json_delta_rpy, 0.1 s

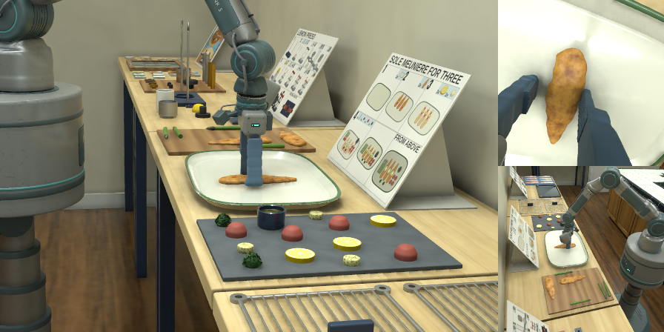R 499 -309 19, 1 8 -100, 13 99 8, 64. Base. Camera 33 -1804 430, 29 93 -25, 96 -29 3

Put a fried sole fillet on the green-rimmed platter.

{"arm": {"position": {"x": 0.2, "y": 0.2, "z": 3.2}, "rotation": {"roll": 0.0, "pitch": 0.0, "yaw": 0.3}}}
